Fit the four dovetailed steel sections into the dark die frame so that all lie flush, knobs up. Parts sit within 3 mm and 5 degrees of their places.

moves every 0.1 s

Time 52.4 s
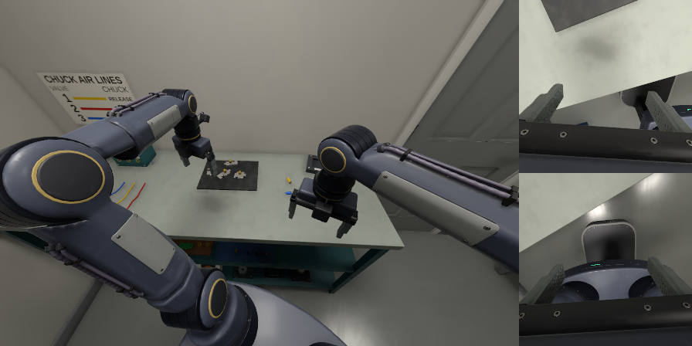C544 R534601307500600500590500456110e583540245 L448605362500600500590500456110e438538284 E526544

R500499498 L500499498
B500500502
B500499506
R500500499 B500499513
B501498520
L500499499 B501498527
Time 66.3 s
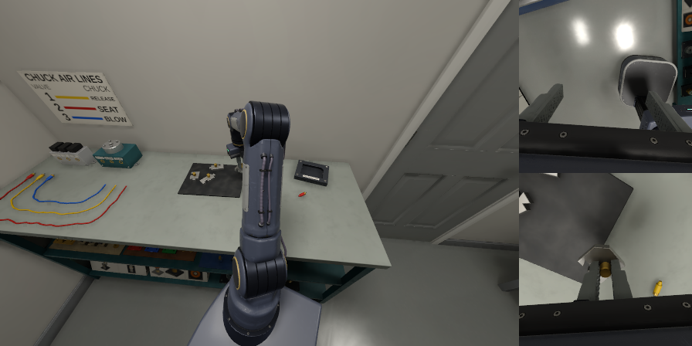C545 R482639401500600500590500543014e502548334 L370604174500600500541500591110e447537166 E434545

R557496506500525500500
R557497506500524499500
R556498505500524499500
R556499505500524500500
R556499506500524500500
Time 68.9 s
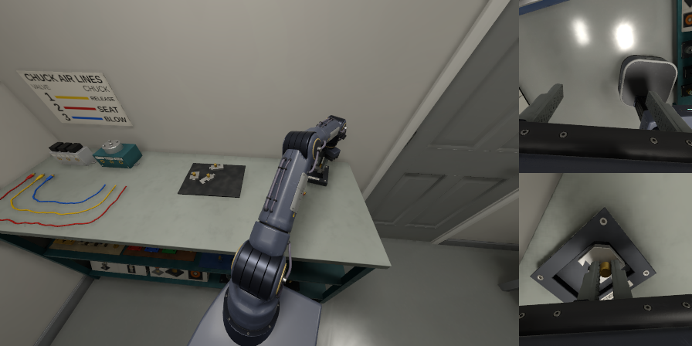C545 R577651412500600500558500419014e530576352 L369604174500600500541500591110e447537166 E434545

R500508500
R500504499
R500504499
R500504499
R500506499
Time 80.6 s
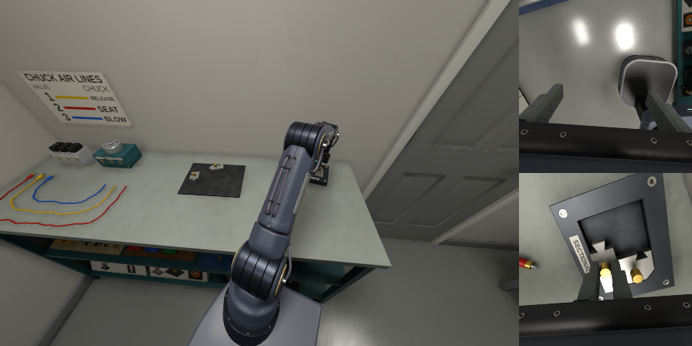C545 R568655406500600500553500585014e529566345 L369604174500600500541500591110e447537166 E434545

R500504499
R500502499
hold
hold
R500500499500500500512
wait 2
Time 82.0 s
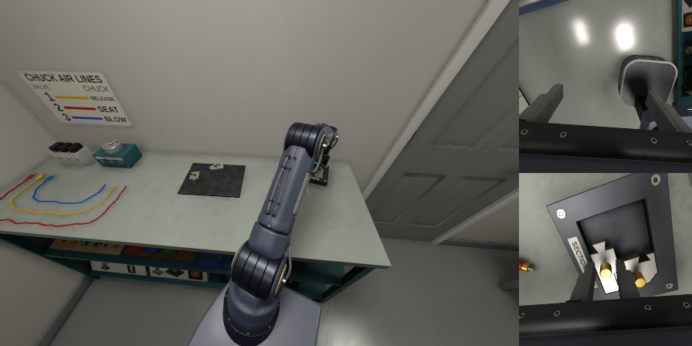C545 R568656406500600500553500585026e529566346 L369604174500600500541500591110e447537166 E434545

R496474499
R489473499500501500500
R475477499500506500500
R461483498500512500500
R450489499500519500500
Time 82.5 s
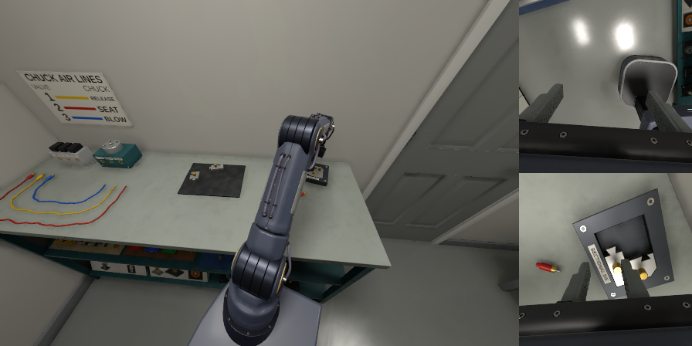C545 R558645406500600500560500580040e523559342 L369604174500600500541500591110e447537166 E434545

R447492499500523500500
R445495499500526500500
R444497498500527500500
R445499498500527500500
R445499498500526501500
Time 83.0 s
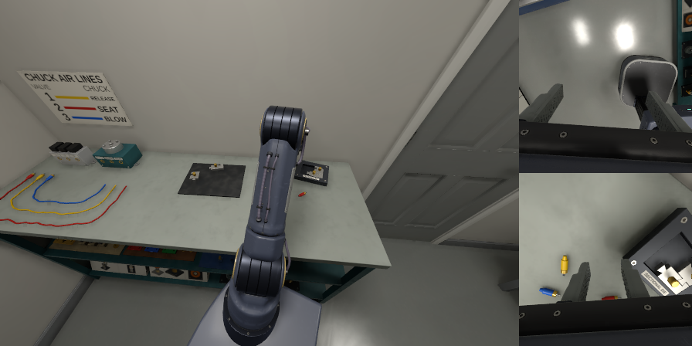C545 R531642406501600501589499546040e512551337 L370604174500600500541500591110e447537166 E434545

R444499499500527501500
R445499499500527500500
R443500499500528500500
R444499499500527501500
R445499498500527501500
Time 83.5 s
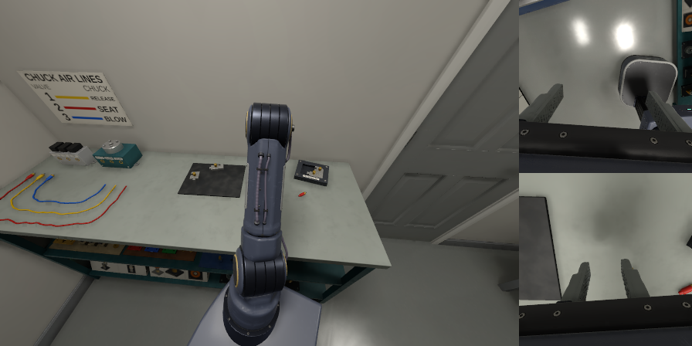C545 R501642406500600500600500499040e504549335 L370604174500600500541500591110e447537166 E434545

R445499498500527500500
R444500498500527500500
R444499499500527501500
R444499499500527501500
R445499499500527501500
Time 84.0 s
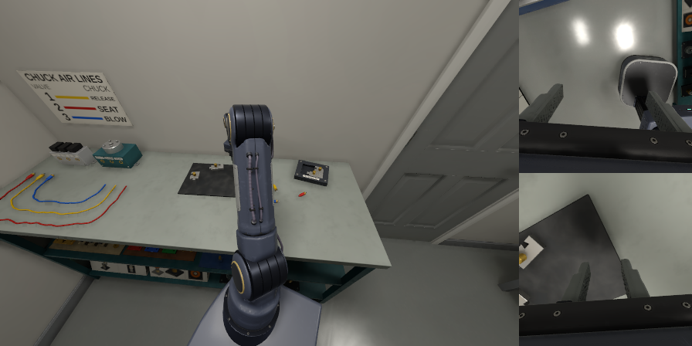C545 R472642405500600500588500453040e493551337 L370604174500600500541500591110e447537166 E434545

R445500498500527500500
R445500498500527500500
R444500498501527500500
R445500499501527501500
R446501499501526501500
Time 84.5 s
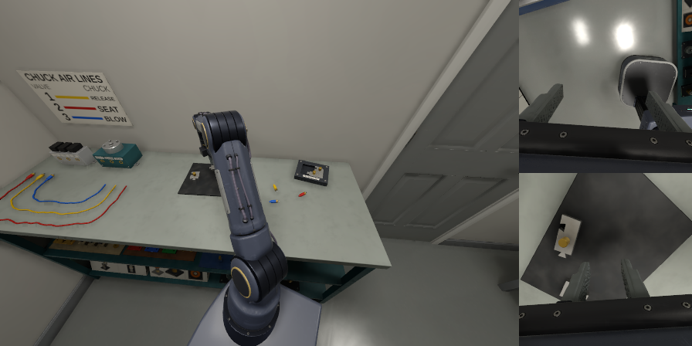C545 R443643405500600500556500417040e477556340 L370604174500600500541500591110e447537166 E434545

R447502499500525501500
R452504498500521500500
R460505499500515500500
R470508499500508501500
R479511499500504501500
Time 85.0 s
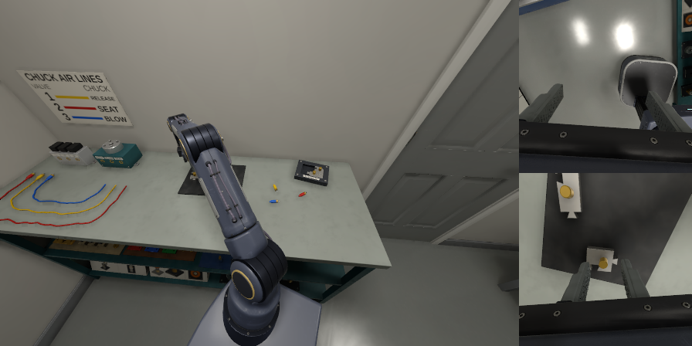C545 R420645405500600500527500404040e463567342 L370604174500600500541500591110e448537166 E434545

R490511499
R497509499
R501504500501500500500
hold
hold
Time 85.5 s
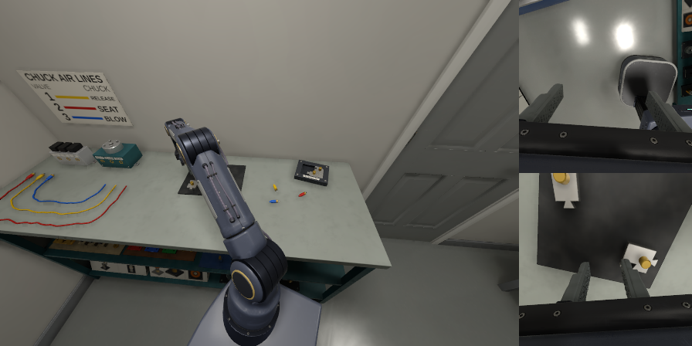C545 R417649404500600500526500403040e460569342 L370604174500600500541500591110e448537166 E434545

hold
R501500493e504495499
R502501485
R503501476
R503502472
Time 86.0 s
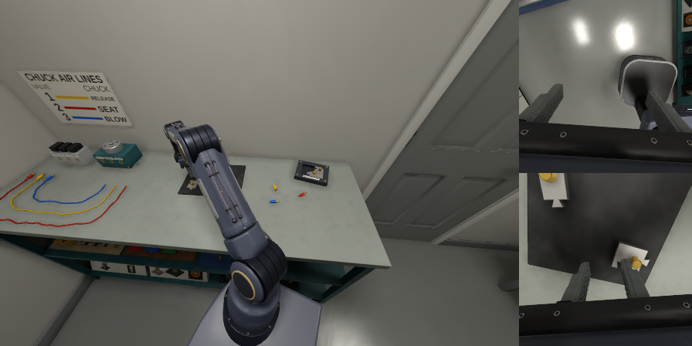C545 R418650399500600500526500403040e462565340 L370604174500600500541500591110e447537166 E434545

R503501473
R502501478
R501503485
R501507492
R501511497
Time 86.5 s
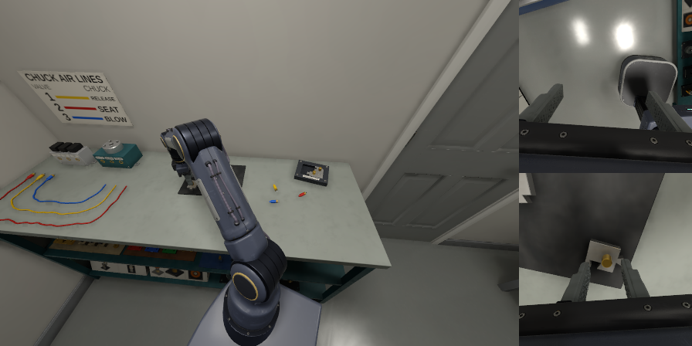C545 R418652390500600501526501403040e464559336 L370605174500600500541500591110e447537167 E434545

R501515498
R501514499
R501510499
hold
hold
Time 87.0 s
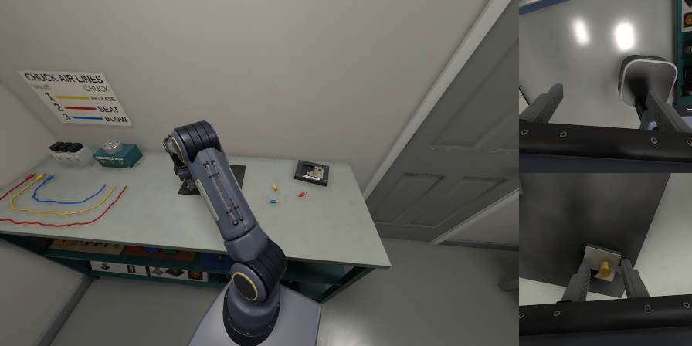C545 R418658389500600500526500403040e462561337 L370604174500600500541500591110e447537166 E434545

R501499500
hold
hold
hold
R501499499500500500460
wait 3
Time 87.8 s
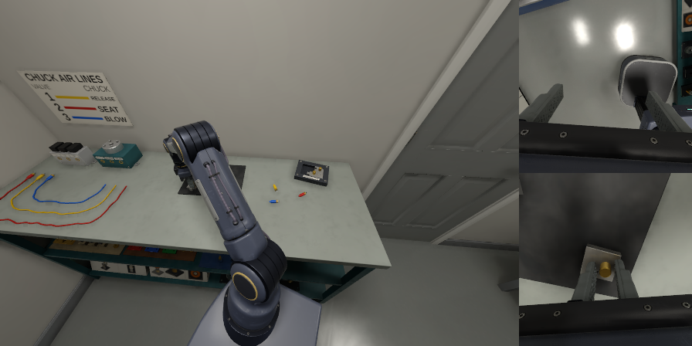C545 R419658389500600500526500403016e462561337 L370604174500600500541500591110e447537166 E434545

hold
hold
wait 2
R500491500
R501481500
R504470501500499501500
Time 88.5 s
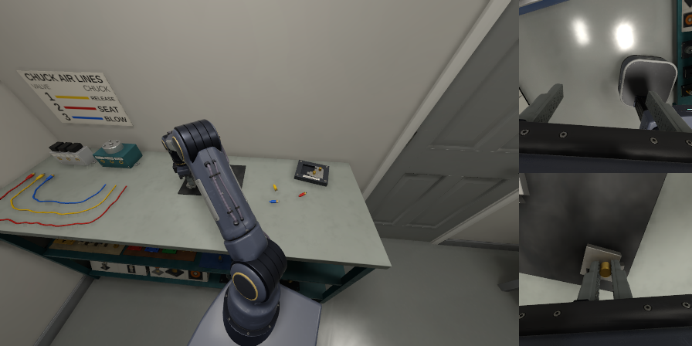C545 R419653389500600500526500403014e463560336 L370604174500600500541500591110e448537166 E434545

R511465501500496500500
R525467504500489500500
R539474506500481500500
R550483508500473500500
R554488509500468500500
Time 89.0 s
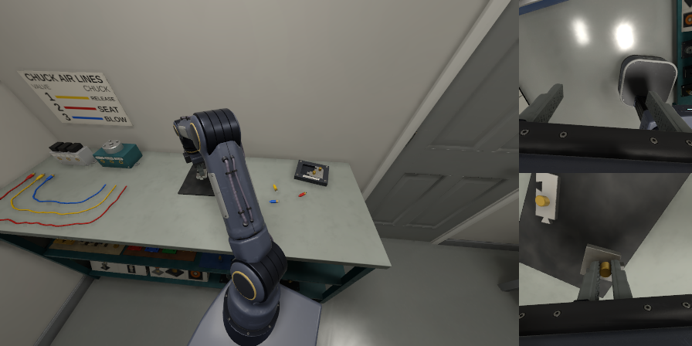C545 R436641392500600500555500417014e476552333 L370604174500600500541500591110e447537166 E434545

R555493509500466500500
R553496508500466500500
R554497509500466500500
R555498509500466500500
R555498509500466499500
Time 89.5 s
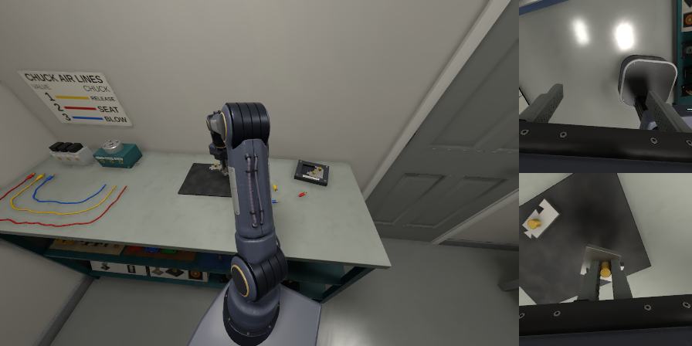C545 R464639397499600500593501463014e492547333 L370604174500600500541500591110e447537166 E434545

R554498508500466499500
R554498509500465500500
R556499509500465500500
R554499508500466500500
R555499508500465500500
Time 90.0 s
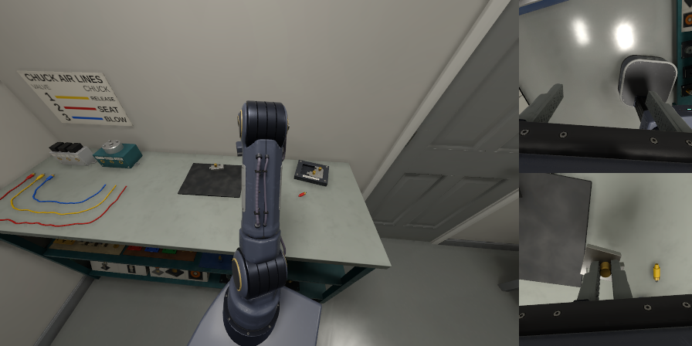C545 R491640402499600500597501523014e501547332 L370604174500600500541500591110e447537166 E434545

R554498508500465500500
R555498509500465499500
R554499509500466499500
R554499508500466500500
R554499508501466500500
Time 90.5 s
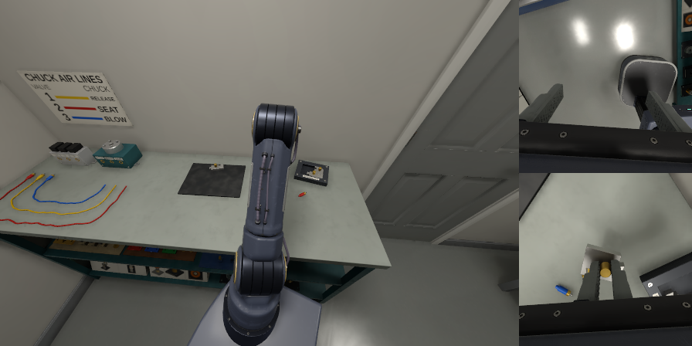C545 R519639407500600499566501575014e508550335 L370604174500600500541500591110e447537166 E434545

R555499508501465500500
R554500508500465500500
R555500509500466500500
R553502508500468500500
R551505507501471500500
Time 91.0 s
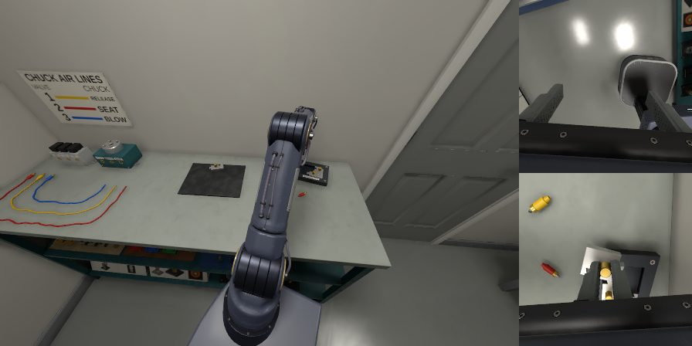C545 R547641411500600499512501599014e518557342 L369604174500600500541500591110e447537166 E434545

R544509506501479500500
R534512505501488499500
R520517503500495499500
R508519501
R501517499
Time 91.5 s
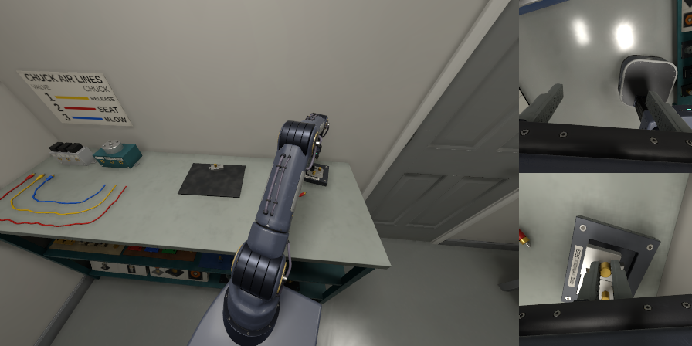C545 R559649414500600499496501600014e525566347 L369604174500600500541500591110e447537166 E434545

R500511498
R500504499
R500500499
hold
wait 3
R500499499
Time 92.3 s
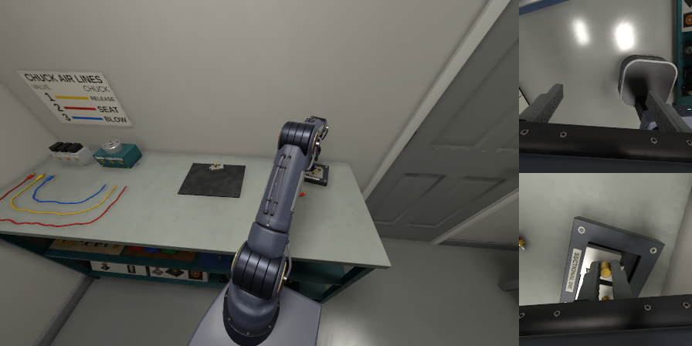C545 R559652414500600500497500600014e525567348 L369604174500600500541500591110e447537166 E434545

R500500500
R500502500501500501500
R500503499
R501504498
R500504499
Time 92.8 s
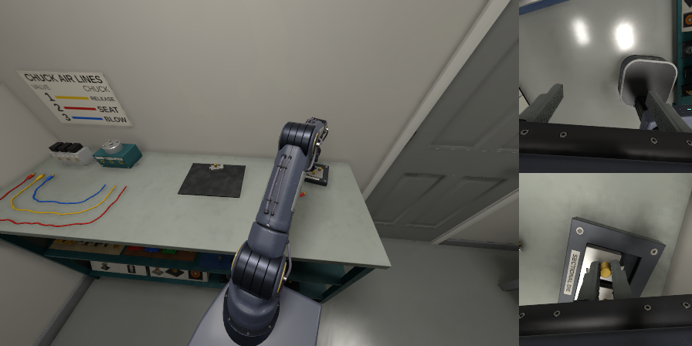C545 R559654414499600500497499600014e526568348 L369604174500600500541500591110e447537166 E434545

R500505499
R499506499
R499505499
R500502499
R500500499
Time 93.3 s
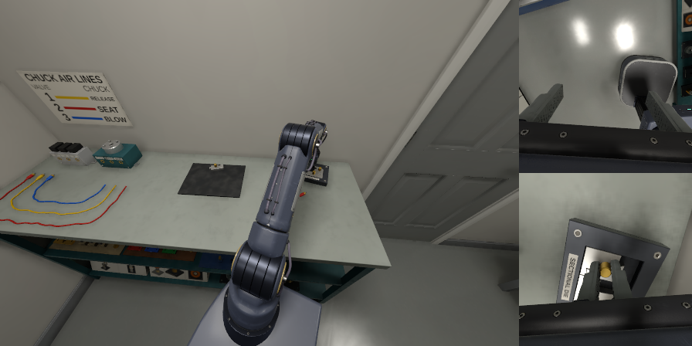C545 R559657414499600500497500600014e526569349 L369604174500600500541500591110e447537166 E434545

hold
hold
R500500499500500500512
hold
hold
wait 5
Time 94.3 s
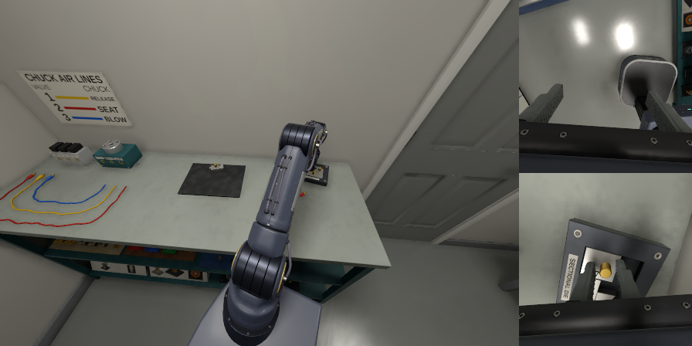C545 R559657414499600500497500600026e526569349 L369604174500600500541500591110e447537166 E434545

R500491499
R499481499500500500514
R495474499500501500500
R488473500500504500500
R475478501500513500500
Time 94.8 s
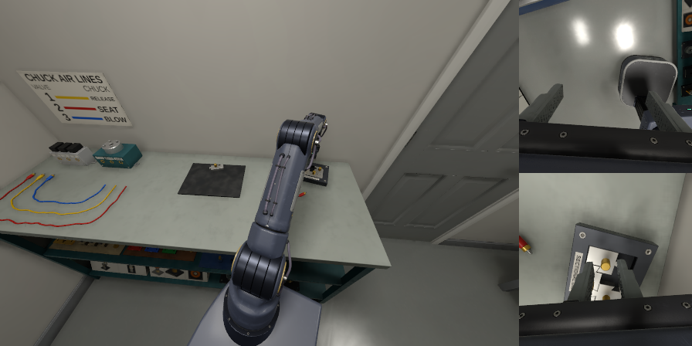C545 R556647414499600500501500600037e524565347 L369604174500600500541500591110e447537166 E434545

R462484502500522500500
R456490502500529500500
R455493502500533500500
R456496502500535500500
R455497503500535500500
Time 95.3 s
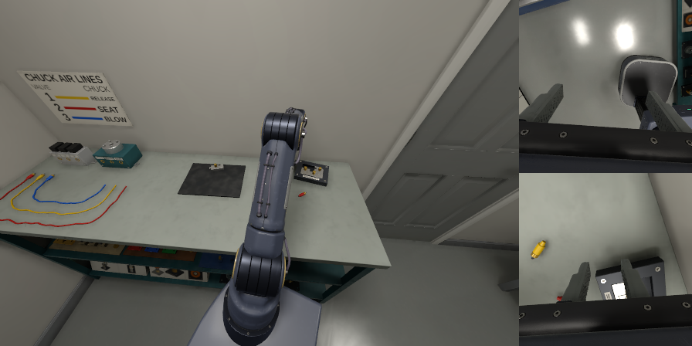C545 R533643416500600501553500585040e514559345 L370604174500600500541500591110e447537166 E434545

R455498503500535500500
R455499502500535500500
R456499502500535500500
R456499502500535501500
R455499502500535501500
